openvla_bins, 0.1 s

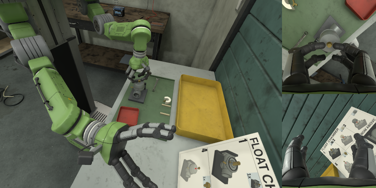R 37 145 278, 90 28 -34, -23 96 18, 126, tips 18 -74 147, 18 74 147, -18 74 147, -18 -74 147. L -17 -77 725, -7 69 72, -90 27 -34, 16, tips 18 16 130, 18 -16 130, -18 -16 131, -18 16 130. Base. Camera 591, 7 -69 -72

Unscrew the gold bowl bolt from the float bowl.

128 128 128 128 128 128 255 128 128 128 128 128 128 128 128 128 128 128 128 128 128 128 128 131 132 33 128 128 128 128 128 128 128 128 128 128 128 128 128 128 128
